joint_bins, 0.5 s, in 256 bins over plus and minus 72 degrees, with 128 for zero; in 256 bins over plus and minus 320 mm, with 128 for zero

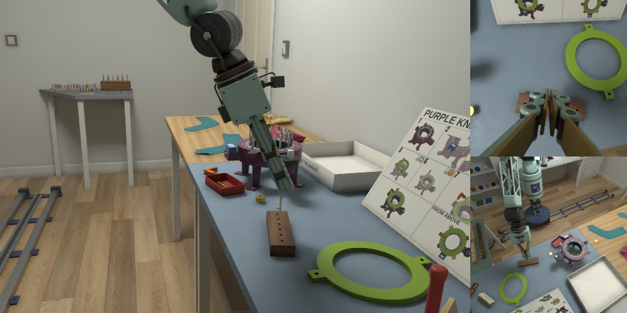R joints 25 58 78 11 19 -18, 1019 -435 887, 41 -12 -90, -28 -96 0, 2. Torso joints 160. Camera 707 -1201 1177, 25 93 -28, 97 -25 2

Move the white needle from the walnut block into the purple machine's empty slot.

124 123 132 121 129 140 1 128
